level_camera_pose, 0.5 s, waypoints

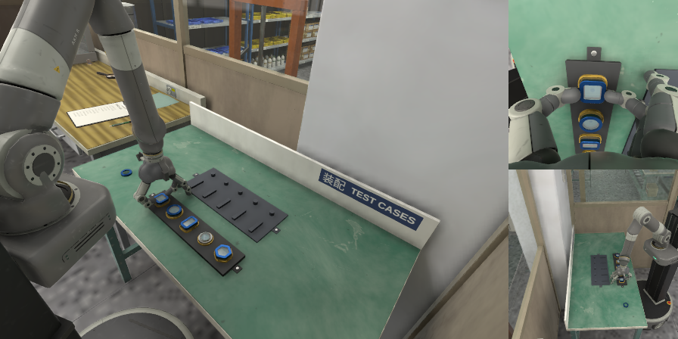R -290 667 719, 0 100 0, 67 0 74, 38, tips 0 -33 155, 30 95 176, 0 28 157, -30 95 176. Base. Camera 685, 4 58 81, 100 -6 0
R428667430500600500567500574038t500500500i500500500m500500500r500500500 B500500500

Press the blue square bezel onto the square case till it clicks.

R428666430499600500567500574022t500502500m500497500
